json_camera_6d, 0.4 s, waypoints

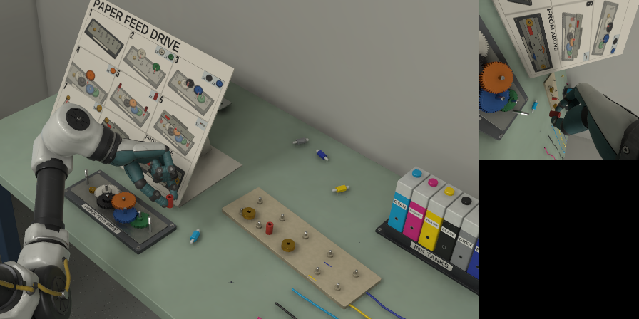R -133 69 1396, 51 85 11, 67 -47 58, 2, tips 15 35 124, 16 59 125, 6 45 63, -10 42 56, -22 42 51. Base. Camera 1042, 5 -77 -63
{"arm": {"position": [-0.133, 0.069, 1.396], "rotation": [-0.546, 0.221, 0.808, 0.666, -0.470, 0.579], "gripper": 0.002, "thumb": [0.015, 0.035, 0.124], "index": [0.016, 0.059, 0.125], "middle": [0.006, 0.045, 0.063], "ring": [-0.010, 0.042, 0.056], "little": [-0.022, 0.042, 0.051]}, "base": [0.000, 0.000, 0.000]}

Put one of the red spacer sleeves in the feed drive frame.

{"arm": {"position": [-0.173, 0.082, 1.409], "rotation": [-0.530, 0.219, 0.820, 0.691, -0.448, 0.566], "gripper": 0.000, "thumb": [0.016, 0.042, 0.121], "index": [0.018, 0.052, 0.123], "middle": [0.006, 0.045, 0.063], "ring": [-0.010, 0.042, 0.056], "little": [-0.021, 0.042, 0.051]}, "base": [0.000, 0.000, 0.000]}
